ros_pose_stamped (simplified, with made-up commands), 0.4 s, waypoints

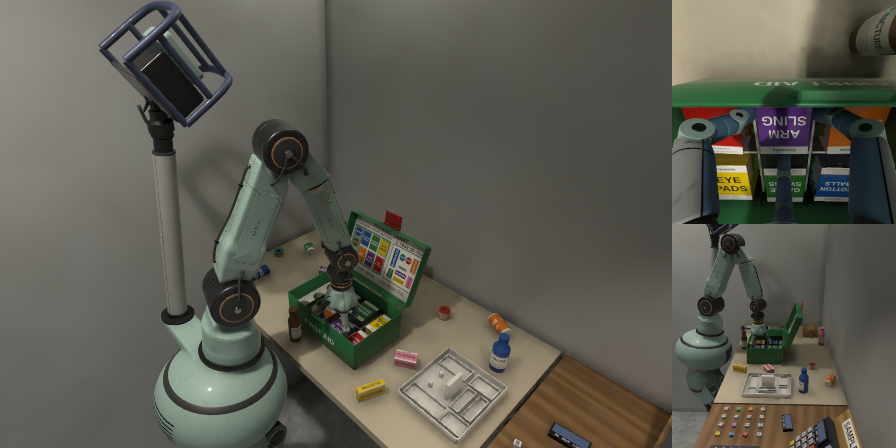R 253 -84 55, -2 0 -100, 50 87 -2, 69, tips 0 -43 146, 37 21 146, -36 21 146. Base. Camera -372 -780 962, 57 64 -51, 75 -67 -1
pose: {position: {x: 0.2532, y: -0.0840, z: 0.0545}, orientation: {x: -0.259, y: -0.966, z: 0.005, w: 0.011}}
gripper: {position: 0.0689}
thumb: {thumb_x: 0.0000, thumb_y: -0.0431, thumb_z: 0.1465}
index: {index_x: 0.0374, index_y: 0.0212, index_z: 0.1464}
middle: {middle_x: -0.0357, middle_y: 0.0206, middle_z: 0.1463}
base: {forward: 0.0000, left: 0.0000, turn_left: 0.000}

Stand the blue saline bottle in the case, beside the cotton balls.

pose: {position: {x: 0.2532, y: -0.0840, z: 0.0665}, orientation: {x: -0.259, y: -0.966, z: 0.005, w: 0.011}}
gripper: {position: 0.0701}
thumb: {thumb_x: 0.0000, thumb_y: -0.0435, thumb_z: 0.1464}
index: {index_x: 0.0382, index_y: 0.0216, index_z: 0.1463}
middle: {middle_x: -0.0368, middle_y: 0.0212, middle_z: 0.1463}
base: {forward: 0.0002, left: 0.0005, turn_left: -0.001}
